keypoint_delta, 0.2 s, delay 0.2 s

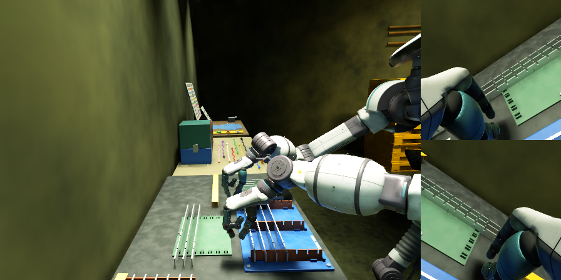R 76 468 1106, -12 99 1, -99 -12 2, 1, tips 21 43 153, 24 73 155, 8 54 91. L 67 468 783, -12 99 0, 99 12 -4, 1, tips 21 -43 153, 24 -74 155, 9 -55 91. Base. Camera 558, -1 20 98, 100 4 0

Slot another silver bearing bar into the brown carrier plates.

R403502503504501500495500500t500501500i500499500m500501501 L404502503503500500494499500t500500500i500500500m500501502 B500500500
